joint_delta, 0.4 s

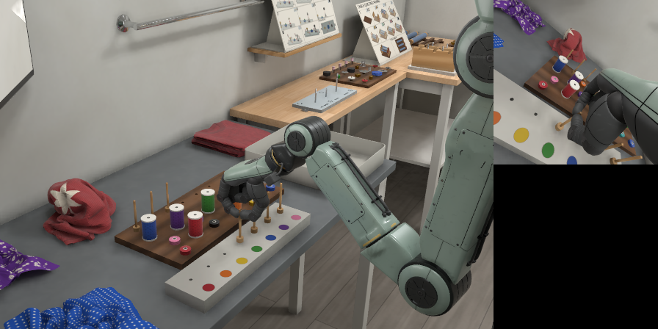R joints -19 1 129 5 -87 -6, 512 190 89, 9 3 -100, 89 45 9, 0, tips 21 46 128, 25 64 131, 8 54 76, -14 51 67. Torso joints 570. Base. Camera -435 684 701, 80 -43 -41, -47 -88 1

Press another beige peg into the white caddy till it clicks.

R499494486499516499501t505522487i504479485m500499501r500500501 B500500500
